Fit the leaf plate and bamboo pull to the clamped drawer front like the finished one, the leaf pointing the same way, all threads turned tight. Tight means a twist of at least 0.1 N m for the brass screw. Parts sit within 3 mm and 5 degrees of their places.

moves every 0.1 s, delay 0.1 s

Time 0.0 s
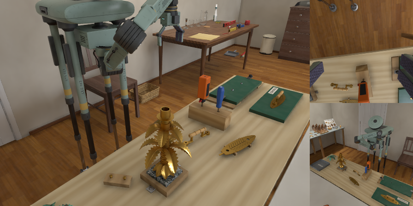C529 R519568528500600500577500564120e478544456

hold
B502502502
B507509506
B514518512
B520526517
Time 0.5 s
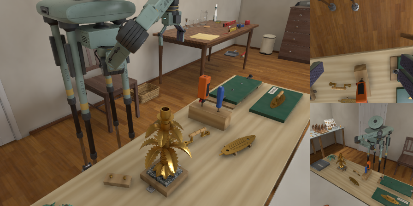C529 R524568530500600500576500565120e485544458

B524532521
B527536524
B528537525
B528536525
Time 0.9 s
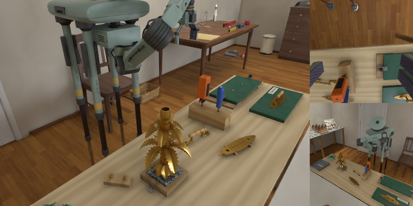C529 R545568539500600500571500570120e510544465

B526533523
B521528519
B515520514
B509512508
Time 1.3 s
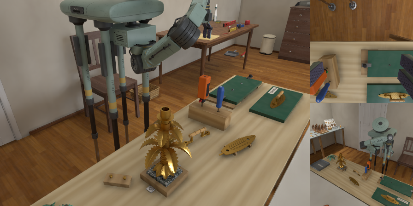C529 R562568548500600500567500574120e532544472

hold
hold
hold
hold
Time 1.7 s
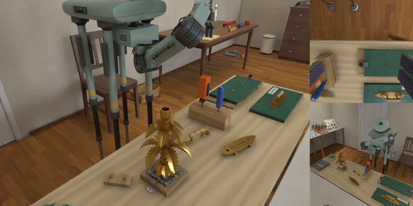C529 R563568549500600500567500575120e533544472

hold
hold
R501502493500503500500
R503504483500507500495
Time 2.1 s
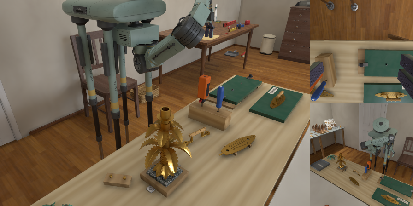C529 R563568548500600500568500573120e533544472

R505507471500512500500
R507509461500517500491
R509511453500521500500
R510513448500522500495
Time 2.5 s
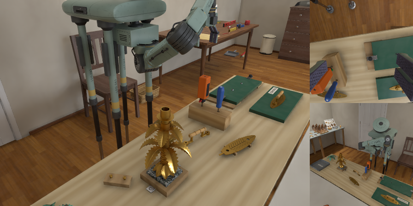C529 R566572532500600500583500555111e523549462

R509513446500523500500
R509513446499524500495
R510513448499523500500
R510513448499523500494e467503490
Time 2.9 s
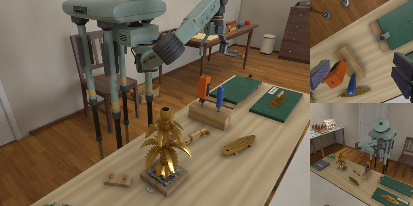C529 R570578509500600501597500523103e510556454

R510513447499523500500e468499493
R510512448499522500494e475502494
R510513446499523500500
R510514448499523499495
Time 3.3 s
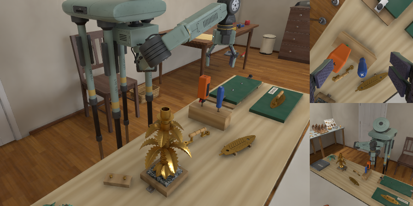C529 R574584486499600500599501488094e499557451

R510515448499523499500
R510517448499522500495
R510519449499522500500
R510521450499522499495
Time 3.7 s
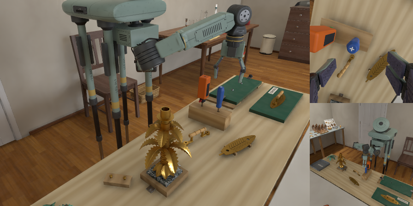C529 R578591463499600500590501456086e495561449

R510524450499521499500
R510527453499520499496
R510532456499519499500
R509536460499518500497
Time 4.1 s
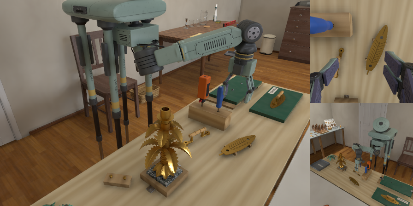C529 R582603442500600500572500431079e495566447

R508541465500515500500
R507545471499513499500
R505547480499509499500
R504546488499505499500
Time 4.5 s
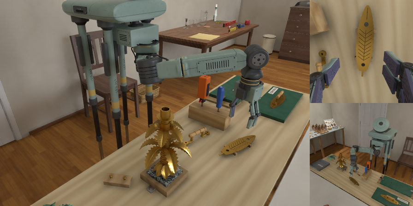C529 R584622429499600501557501418076e496575445

R503535495
R501523499499501500500
R500511500
hold
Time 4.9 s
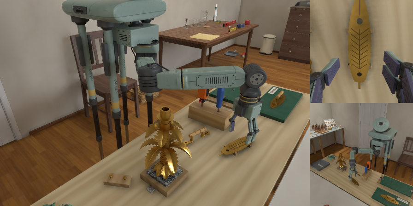C529 R584633428500600500555500416076e496580444

hold
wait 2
R501506502
R501514503501500500500
R501521503
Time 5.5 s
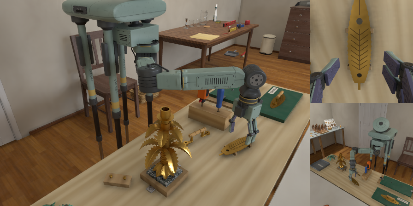C529 R584635428500600500555500416076e496582444

R500524503
R500520502500501499500
R500514501
R500508500500500500500
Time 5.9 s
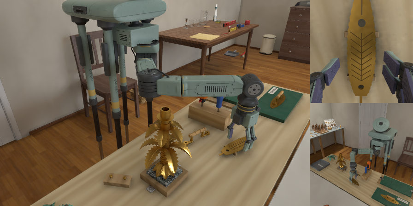C529 R585644429500600501554500416076e495586444

hold
R500500500
hold
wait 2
R500500500500500500468
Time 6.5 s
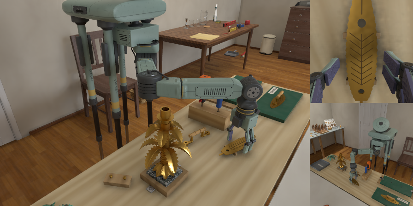C529 R585645429500600501555500416076e495586444

hold
hold
hold
hold
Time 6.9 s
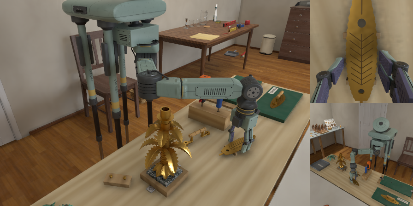C529 R585645429500600500555500416054e495586444

hold
hold
hold
hold
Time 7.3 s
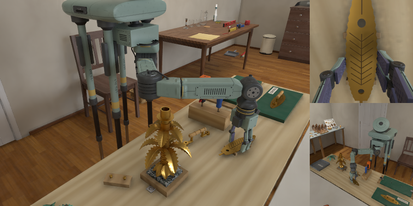C529 R585645429500600500555500416054e495586444

hold
R501491500
R502482502500502500500
R508475509500507500500
R516472518500513500500
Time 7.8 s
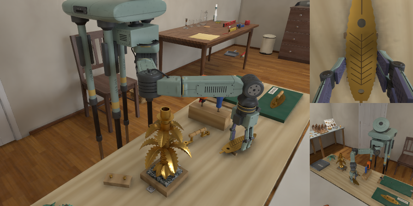C529 R585640430500600500552500415054e497583444

R525473526500520500500
R530476532500524500500
R532479535500526500500
R533481537500527500500
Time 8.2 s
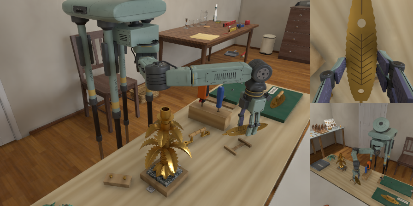C529 R598628444500600500519500402054e508576447

R531484539500528500500
R527487543500529500500
R523489544500529499500
R521492547500529499500e524493512
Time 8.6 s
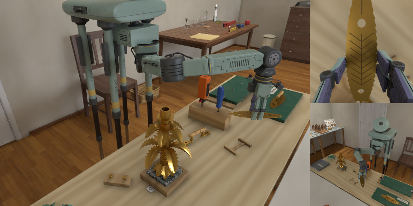C529 R611623462500600500476500403054e521571452

R519494549500530500500
R516496549500529500500
R514497550500529500500
R513499550501529500500
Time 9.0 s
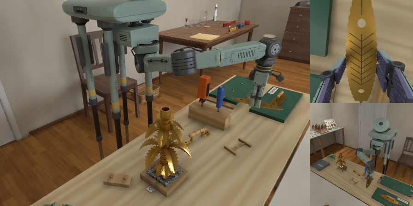C529 R618621480500600499441499419054e532567458

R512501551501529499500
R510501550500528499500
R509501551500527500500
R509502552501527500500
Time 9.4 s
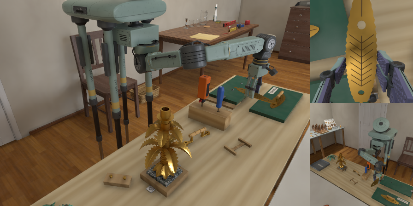C529 R623622503500600499413500451054e542564466

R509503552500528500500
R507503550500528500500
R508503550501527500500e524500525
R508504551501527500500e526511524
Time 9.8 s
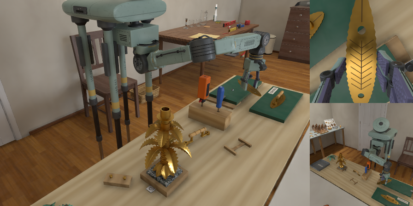C529 R626623525500600499400500491054e552562477

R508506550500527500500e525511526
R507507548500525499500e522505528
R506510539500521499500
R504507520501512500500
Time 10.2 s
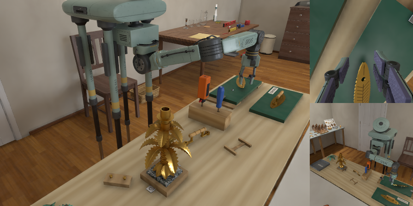C529 R630626547500600499404500529044e562565489

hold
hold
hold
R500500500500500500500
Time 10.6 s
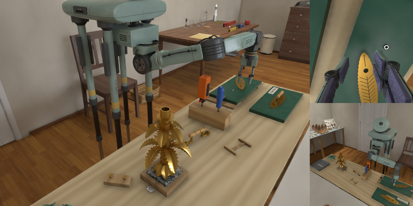C529 R631627549500600500406500535044e563565490

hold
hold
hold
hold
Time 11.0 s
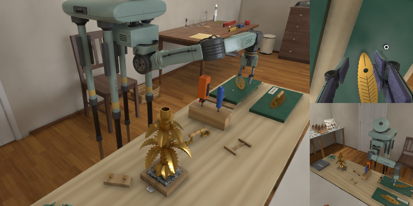C529 R631627549500600500407500536044e563565490

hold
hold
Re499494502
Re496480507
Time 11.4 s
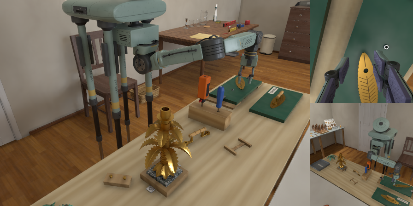C529 R631627549500600500407500536044e563564490

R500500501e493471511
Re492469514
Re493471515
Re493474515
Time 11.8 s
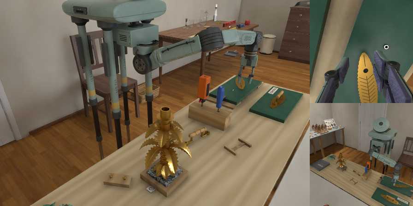C529 R631627549500600500407500536044e560552495

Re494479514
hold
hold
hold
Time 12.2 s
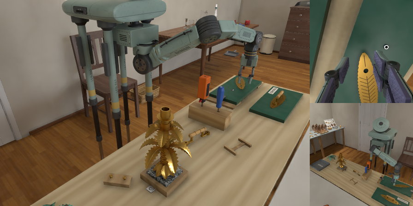C529 R631627549500600500407500536044e558546499

R500500501500495500500e502505497
R500500503500488500503e506514493
R501501506500481500500e509524489
R502501508500475500504e512532488
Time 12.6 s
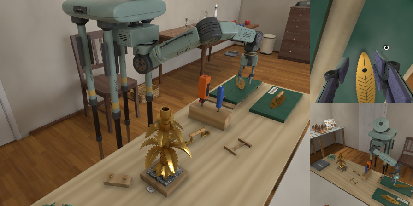C529 R631627550500600500403500524046e560552496

R502501508500470500500e513536490
R502501508500469500500e510526496
R502502510500468500500
R501501510500468500504
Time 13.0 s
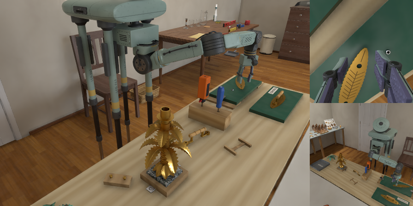C529 R632627554499600500402499480048e565563494

R501501510500467500500
R502501510500468499503
R502501510500468499500
R501501509500468500500
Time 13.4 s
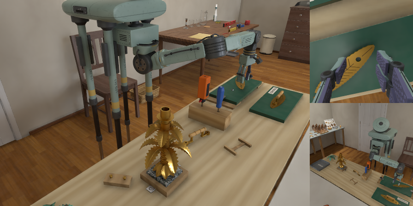C529 R632628558500600500424500436054e567566497

R501502509500469500500
R502502510500468500504
R502501509500468500500
R502501509500468500503
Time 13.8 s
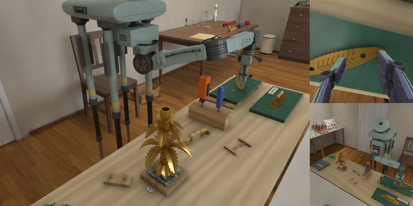C529 R633629562500600500463500407058e569569499

R501501509500468500500
R501501510500468500500
R502501510500468500500
R502501510500468500504
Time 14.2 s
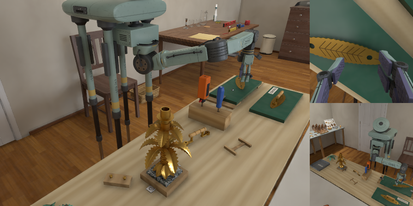C529 R634629567500600500510500401061e571571503

R502501509500468500500
R501501509500467500500
R501501509500468500500
R502501510500467500503
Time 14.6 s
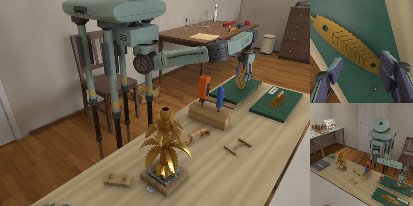C529 R634629571500600499555500417065e573573506

R502501510501467500500
R501501510501468500500
R502501508500470500500
R502501508500473500503
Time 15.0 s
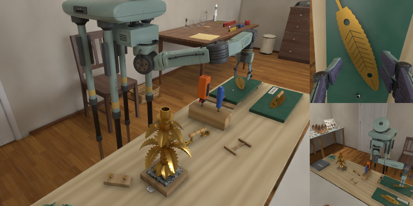C529 R635630575500600500588500452068e574575509

R501501506500480500500
R500501504500487500500
R500500502500494500500
hold
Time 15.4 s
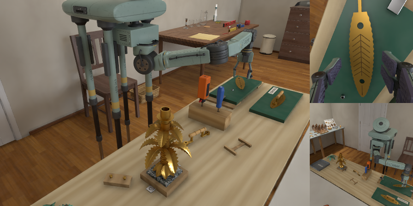C529 R635630577500600500597500477071e575576511

hold
hold
Re497489500
Re495478502
Re494473505
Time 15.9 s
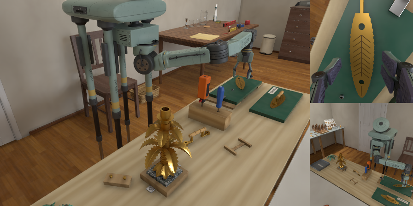C529 R636630577500600500597500477071e574571511

R500500500e493473506
Re493474508
Re493478507
hold
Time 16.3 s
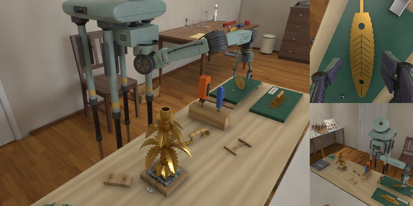C529 R635630577500600500597500477071e571560515

hold
hold
R500508500500499500496e503508498
R500516500e505516495
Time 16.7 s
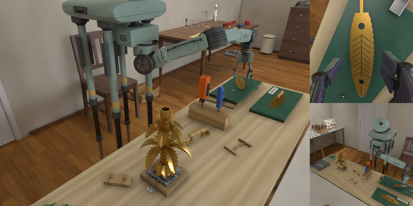C529 R636630577500600500597500477071e571561514

R500521500e505517495
R500520500
R500514500500500499500
R500509500
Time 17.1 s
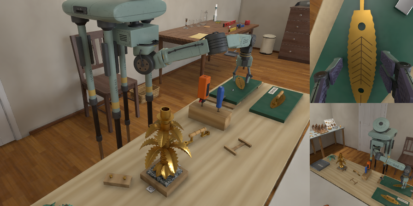C529 R635639577500600500598500478067e573566513

hold
hold
hold
R500500500500500500470
hold
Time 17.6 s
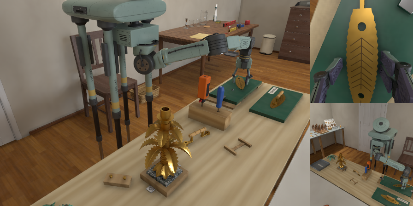C529 R635640577500600500598500478067e573567513

hold
hold
hold
hold
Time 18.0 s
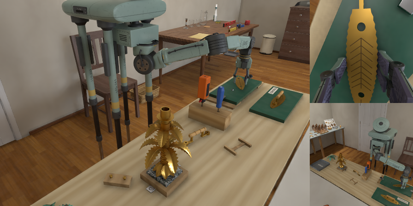C529 R635640577500600500598500478054e573567513

hold
hold
hold
hold
R501495499
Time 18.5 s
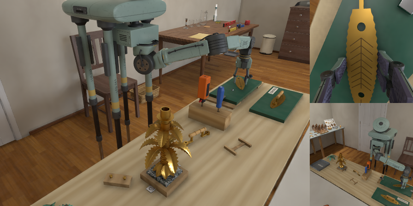C529 R635640577500600500598500478053e573567513

R500489498500501500500
R497487495500506500500
R493491489500512500500
R489496482500519500500e492495479
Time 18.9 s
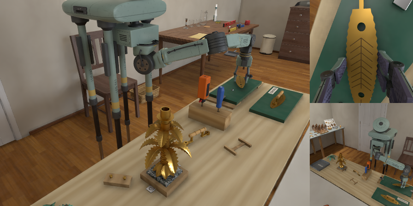C529 R634636574501600500594500466053e571564510

R486499477500525500500e491498474
R486501477500525501500e491501474
R488501480500521501500e494507477
R492503487499514501500e496507485
